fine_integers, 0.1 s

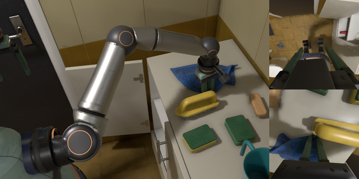R 253 -678 865, -2 -7 -100, -22 97 -6, 14. L 346 -37 1084, 0 0 -100, 0 -100 0, 80. Camera -378 -351 1686, 67 -6 -74, -21 -97 -11
25293,-67799,86548,3417,-30971,1052,1439,34571,-3676,108405,31401,29,-11,8000

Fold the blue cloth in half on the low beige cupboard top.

25312,-67892,86349,3419,-30969,1051,1074,34577,-3715,108407,31399,24,-17,8000
